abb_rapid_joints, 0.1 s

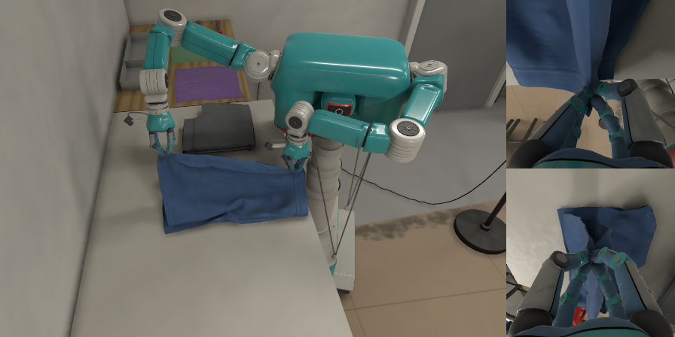R joints 44 114 -42 110 -68 64 41, 407 -500 189, 30 10 -95, -86 46 -22, 5, tips 0 -9 123, 9 0 123, 0 9 123, -6 0 124. L joints 92 4 -71 92 -95 92 -13, 300 -111 87, -1 0 -100, -47 -88 1, 5, tips 0 12 121, 2 0 126, 0 -6 127, -9 0 117. Torso joints 363. Base. Camera 1207 -77 946, -71 -13 -69, -19 98 0
T_ROB_R: MoveAbsJ [43.7,113.6,-42.1,110.3,-68.3,63.9,41.4], vmax, fine, tool0;
T_ROB_R: g_MoveTo 4.5;
T_ROB_R: Set_thumb [0.0,-8.9,122.9];
T_ROB_R: Set_index [9.3,0.0,123.3];
T_ROB_R: Set_middle [0.0,9.0,123.3];
T_ROB_R: Set_ring [-5.9,0.0,123.9];
T_ROB_L: MoveAbsJ [92.2,3.6,-71.3,91.8,-94.7,92.1,-13.0], vmax, fine, tool0;
T_ROB_L: g_MoveTo 5.0;
T_ROB_L: Set_thumb [0.0,12.1,121.1];
T_ROB_L: Set_index [1.8,0.0,126.0];
T_ROB_L: Set_middle [0.0,-6.3,126.6];
T_ROB_L: Set_ring [-9.3,0.0,117.1];
Set_torso [363.1];
Set_base [0.0,0.0,0.0];

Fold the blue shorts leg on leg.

T_ROB_R: MoveAbsJ [41.2,120.3,-47.9,113.6,-63.1,52.1,35.3], vmax, fine, tool0;
T_ROB_R: g_MoveTo 0.0;
T_ROB_R: Set_thumb [0.0,19.1,100.4];
T_ROB_R: Set_index [-30.1,0.0,85.7];
T_ROB_R: Set_middle [0.0,-29.5,85.9];
T_ROB_R: Set_ring [30.3,0.0,84.8];
T_ROB_L: MoveAbsJ [92.4,2.4,-71.6,90.7,-94.9,91.8,-13.4], vmax, fine, tool0;
T_ROB_L: g_MoveTo 0.0;
T_ROB_L: Set_thumb [0.0,-11.9,102.8];
T_ROB_L: Set_index [-42.3,0.0,82.8];
T_ROB_L: Set_middle [0.0,38.7,82.3];
T_ROB_L: Set_ring [12.9,0.0,99.9];
